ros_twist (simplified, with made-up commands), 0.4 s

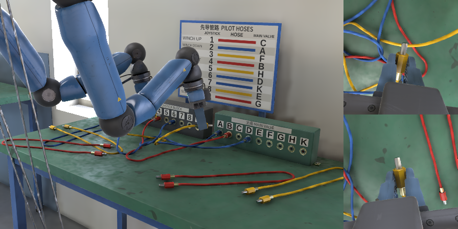R 522 -296 151, 16 -19 -97, -76 -65 0, 17. L 512 -83 151, 15 -21 -97, -82 -58 -1, 17. Base. Camera -497 -961 495, 76 59 -25, 62 -79 2

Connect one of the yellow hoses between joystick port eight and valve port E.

right_twist: {linear: {x: 0.000, y: 0.000, z: 0.000}, angular: {x: 0.00, y: 0.00, z: 0.00}}
right_gripper: {position: 0.000}
left_twist: {linear: {x: 0.001, y: 0.000, z: 0.000}, angular: {x: 0.00, y: 0.00, z: 0.00}}
left_gripper: {position: 0.000}
cmd_vel: {linear: {x: 0.130, y: -0.209}, angular: {z: -0.003}}
